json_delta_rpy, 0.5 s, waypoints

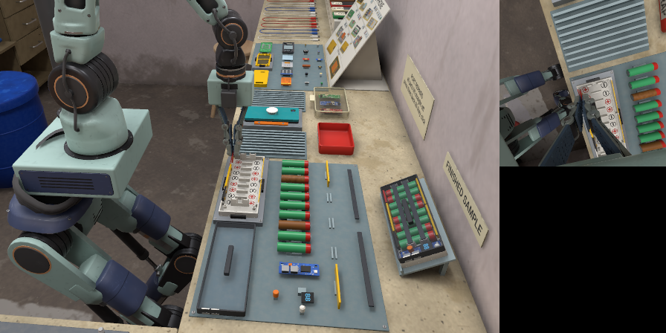R 325 66 869, 0 0 -100, 100 -2 0, 2. Camera 439 -811 1421, -7 82 -57, 100 8 -1

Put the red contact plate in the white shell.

{"arm": {"position": {"x": -1.3, "y": -0.1, "z": -6.0}, "rotation": {"roll": 0.3, "pitch": 0.8, "yaw": 0.4}, "grip": 0.00}}
